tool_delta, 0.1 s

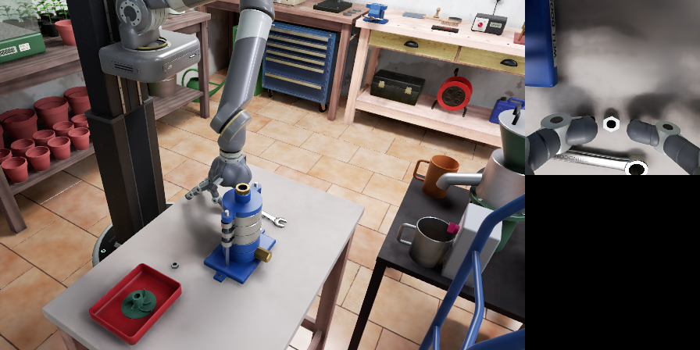R -56 703 820, 0 100 0, -86 0 50, 27, tips 0 -27 158, 30 125 156, 0 24 160, -30 124 157. Camera 713, 3 58 82, 100 -5 0

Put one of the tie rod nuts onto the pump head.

R500500504500500500492t500505500i500500500m500496500r500500500
